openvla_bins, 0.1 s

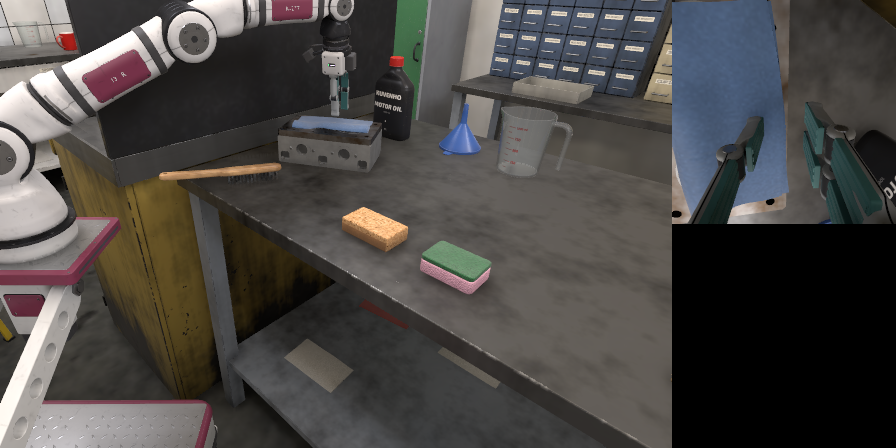R 4 -314 1126, 3 77 64, 28 -62 73, 34. Camera 1281, 1 -86 -50

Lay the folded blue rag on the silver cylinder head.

127 122 121 128 129 127 117
